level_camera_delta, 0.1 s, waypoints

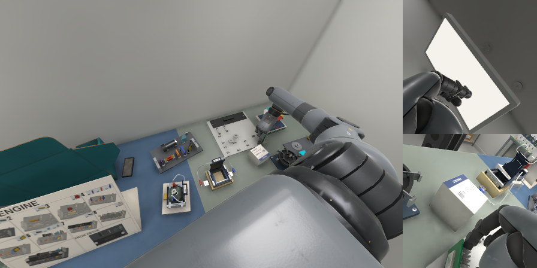R 334 676 474, 1 100 0, -73 1 -68, 17, tips 16 23 123, 25 68 125, 6 44 66, -13 41 58. L -417 -139 53, 39 -76 53, 87 49 5, 96, tips 17 13 122, 29 -106 123, 6 -107 125, -18 -107 121. Base. Head -30 54. Camera 1575, 0 81 59, 100 0 0

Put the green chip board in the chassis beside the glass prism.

R500486500500501501485t502513497i499487496m500500498r500501499 L500501500499500500500 B500500500 E502499
